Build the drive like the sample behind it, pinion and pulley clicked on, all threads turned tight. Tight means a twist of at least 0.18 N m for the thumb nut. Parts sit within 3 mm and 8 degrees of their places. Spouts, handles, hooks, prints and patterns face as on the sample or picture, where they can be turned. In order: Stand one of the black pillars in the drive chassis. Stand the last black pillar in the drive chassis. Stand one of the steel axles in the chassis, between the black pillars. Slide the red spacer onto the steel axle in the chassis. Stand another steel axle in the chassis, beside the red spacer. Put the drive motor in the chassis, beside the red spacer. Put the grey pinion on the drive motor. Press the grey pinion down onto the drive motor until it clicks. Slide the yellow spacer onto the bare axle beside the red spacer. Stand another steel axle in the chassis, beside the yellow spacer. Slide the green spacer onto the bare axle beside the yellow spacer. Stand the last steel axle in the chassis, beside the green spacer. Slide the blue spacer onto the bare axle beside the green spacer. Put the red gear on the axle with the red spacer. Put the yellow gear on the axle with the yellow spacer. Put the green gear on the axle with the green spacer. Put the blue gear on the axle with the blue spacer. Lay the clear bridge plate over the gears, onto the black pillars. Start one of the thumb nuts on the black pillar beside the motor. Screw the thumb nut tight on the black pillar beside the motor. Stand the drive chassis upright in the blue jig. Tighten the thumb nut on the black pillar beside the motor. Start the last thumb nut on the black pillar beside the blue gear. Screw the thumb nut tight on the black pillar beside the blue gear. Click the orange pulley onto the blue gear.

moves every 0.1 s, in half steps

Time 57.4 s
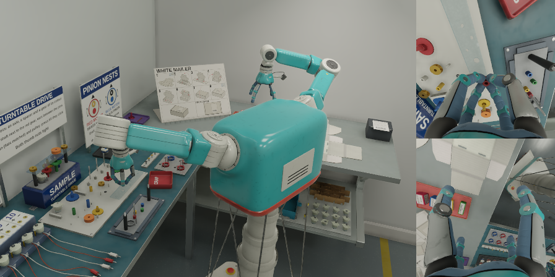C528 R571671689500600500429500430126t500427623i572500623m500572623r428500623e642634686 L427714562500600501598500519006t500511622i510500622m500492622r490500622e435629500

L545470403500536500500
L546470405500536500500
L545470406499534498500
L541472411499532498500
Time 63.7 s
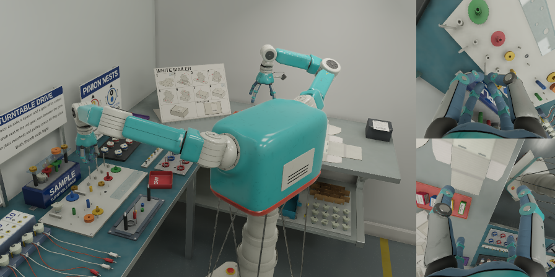C528 R571671689500600500429500430126t500427623i572500623m500572623r428500623e642634686 L387707591501600500598499481013t500513623i513500623m500487623r487500623e430637534

L499498498
hold
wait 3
L502506499
L502518499
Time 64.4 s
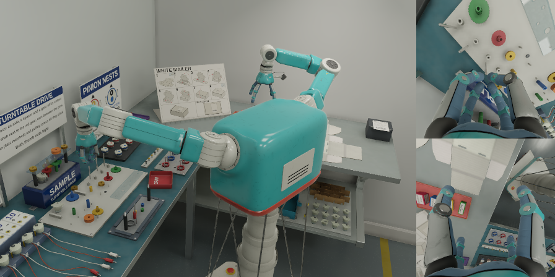C528 R571671689500600500429500430126t500427623i572500623m500572623r428500623e642634686 L387708591500600500598500481013t500513623i513500623m500487623r487500623e430638534

L502528499
L502530499502500499500t500496500i496500500m500504500r504500500
L502524499t500495500i495500500r505500500
L502516499i494500500m500505500r505500500e502500506
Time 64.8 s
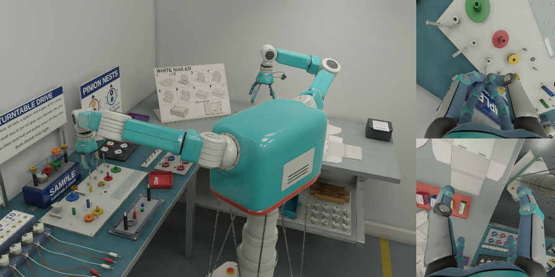C528 R571671689500600500429500430126t500427623i572500623m500572623r428500623e642634686 L387714591501600501598499481008t500511623i511500624m500489623r489500624e429641534

L502506499t500495500i494500500m500505500r506500500e500498507
Lt500495500i494500500m500505500r506500500
L501498497t500495500i494500499m500505500r506500499
Lt500497498i494500496m500505497r506500496
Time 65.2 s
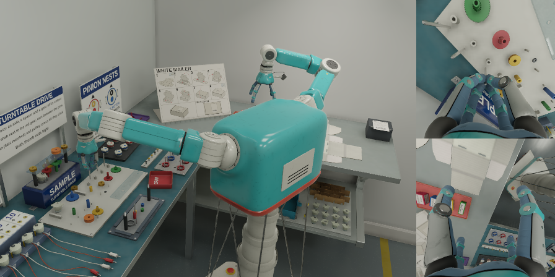C528 R571671689500600500429500430126t500427623i572500623m500572623r428500623e642634686 L387715591501600501598499481002t500507624i507500625m500492624r492500625e429641535

Lt500494495i487500492m500512492r512500492
Lt500490492i482500487m500517487r518500487
Lt500489493m500516489
Lt500490494i483500489r517500490
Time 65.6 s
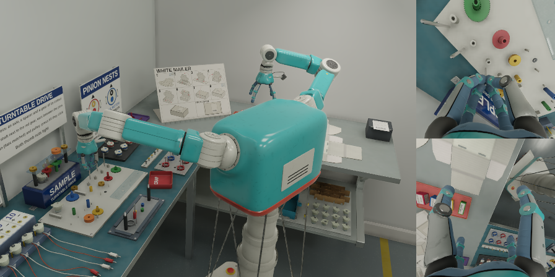C528 R571671689500600500429500430126t500427623i572500623m500572623r428500623e642634686 L387715591501600501598499481000t500506622i506500623m500493622r493500623e429641535

L502490499m500515491r516500490
L503478498
L516470484501504502500
L542470462500508500500
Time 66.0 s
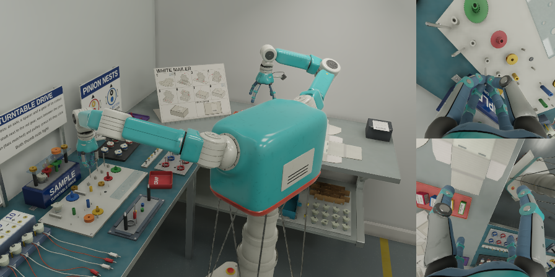C528 R571671689500600500429500430126t500427623i572500623m500572623r428500623e642634686 L388712589501600501598500480000t500506622i506500623m500493623r493500623e429638532

L562478438500512500500
L574486427500516500500
L580492426500520500500
L582494424499522498500
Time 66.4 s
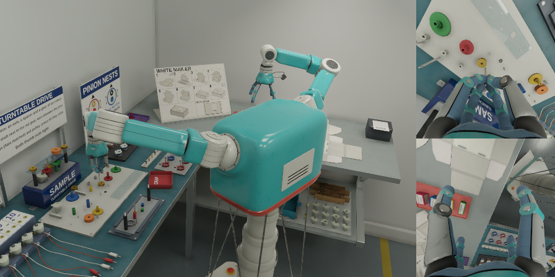C528 R571671689500600500429500430126t500427623i572500623m500572623r428500623e642634686 L403709575500600501595501469000t500506622i506500623m500493623r493500623e431631512

L582496424499522498500e525484413
L582496424499522498500e530488414
L582494424500522500500e535496413
L582494424499522498500e539502412
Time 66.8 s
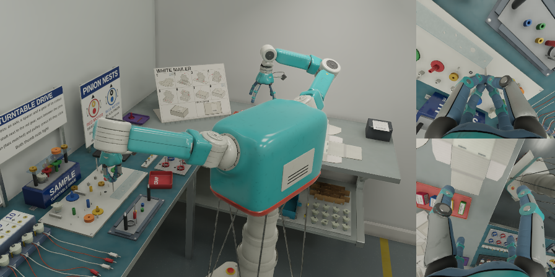C528 R571671689500600500429500430126t500427623i572500623m500572623r428500623e642634686 L419708559499600501589501454000t500506622i506500623m500493623r493500623e438629493

L580494426499520498500e543506414
L578496427499518498500
L569498435500516500500
L557500446500512500500
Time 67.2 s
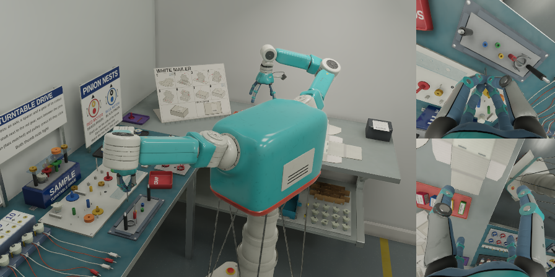C528 R571671689500600500429500430126t500427623i572500623m500572623r428500623e642634686 L435708543499600501582501443000t500506622i506500623m500493623r493500623e448631475

L540502460499508498500
L523504477499506498500
L510506490
L505504497
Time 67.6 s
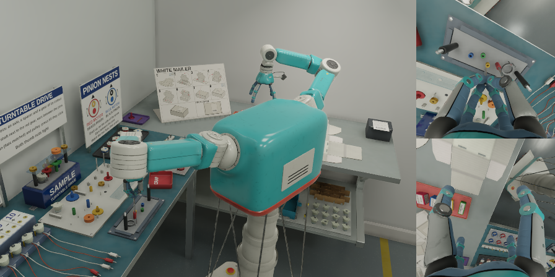C528 R571671689500600500429500430126t500427623i572500623m500572623r428500623e642634686 L441709538499600500579501439000t500506622i506500623m500493623r493500623e453632469

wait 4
Lr517500489
hold
hold
L501504494502500499500
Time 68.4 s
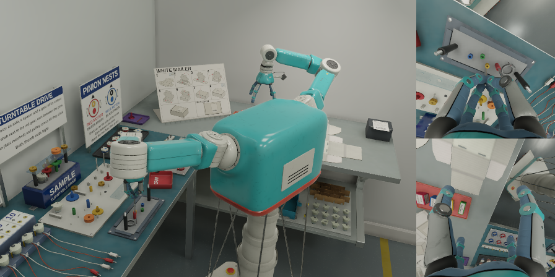C528 R571671689500600500429500430126t500427623i572500623m500572623r428500623e642634686 L441710537500600500579500439000t500506622i506500623m500493623r493500623e453632469

L502510492501500497500
L502514492
L501516497
L502514499
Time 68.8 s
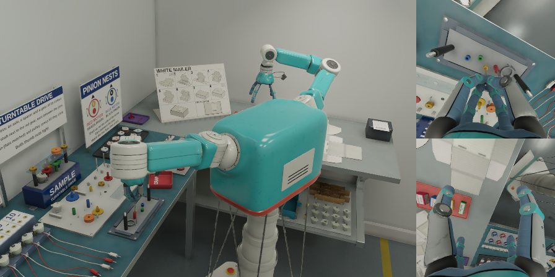C528 R571671689500600500429500430126t500427623i572500623m500572623r428500623e642634686 L441713536501600500579499439000t500506622i506500623m500493623r493500623e453633469

L500512500
L500506500
hold
hold
Lt500495497i491500495m500508496r509500495
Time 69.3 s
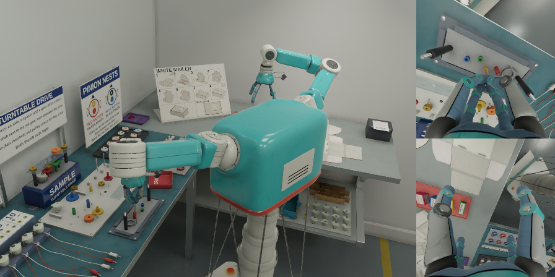C528 R571671689500600500429500430126t500427623i572500623m500572623r428500623e642634686 L441715536501600500579499439000t500506622i506500623m500493623r493500623e452633470

Lt500499500i499500500m500501500r501500500
Lt500502500i501500500m500499500r499500500
Lt500503500i503500500m500497500r497500500
Lt500504499i504500499m500496499r496500499
Lt500505500i506500500m500495500r494500500
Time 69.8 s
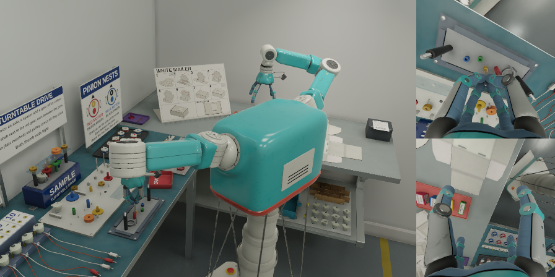C528 R571671689500600500429500430126t500427623i572500623m500572623r428500623e642634686 L441715536501600500579499439007t500510622i510500623m500490623r490500623e452633470

Li505500500r495500500
Lr497500500
hold
hold
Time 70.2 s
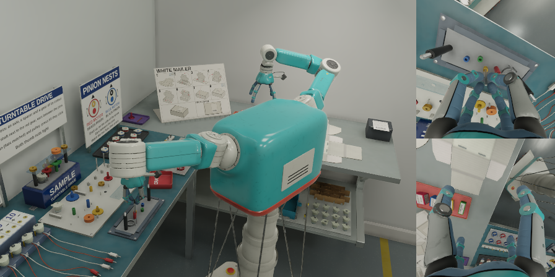C528 R571671689500600500429500430126t500427623i572500623m500572623r428500623e642634686 L441715536501600500579499439013t500513623i514500623m500487623r486500623e452633470

hold
hold
hold
hold
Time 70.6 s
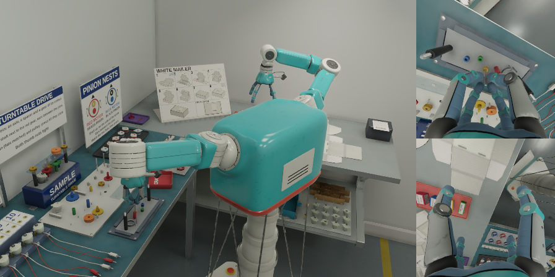C528 R571671689500600500429500430126t500427623i572500623m500572623r428500623e642634686 L441715536501600500579499439014t500513623i514500623m500487623r486500623e452633470

hold
hold
hold
hold
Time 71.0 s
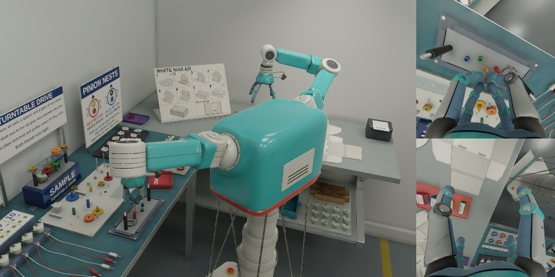C528 R571671689500600500429500430126t500427623i572500623m500572623r428500623e642634686 L441715536501600500579499439014t500513623i514500623m500487623r486500623e452633470

hold
hold
hold
hold
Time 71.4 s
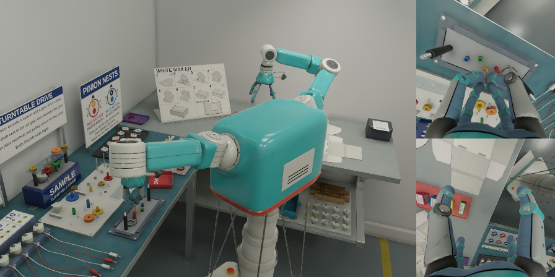C528 R571671689500600500429500430126t500427623i572500623m500572623r428500623e642634686 L441715536501600500579499439014t500513623i514500623m500487623r486500623e452633470

hold
L502486499
L499472498500498500500t500505500i504500500m500495500r496500500
L487454499501490502500t500513500i512500500m500487500r487500500
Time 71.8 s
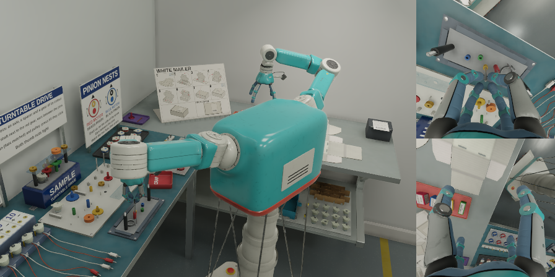C528 R571671689500600500429500430126t500427623i572500623m500572623r428500623e642634686 L441711536501600500580499440018t500516623i515500623m500485623r485500623e453633469

L471446500501478502500i512500500
L448462502502466503500
L428486501502456503500
L423502502502452503500
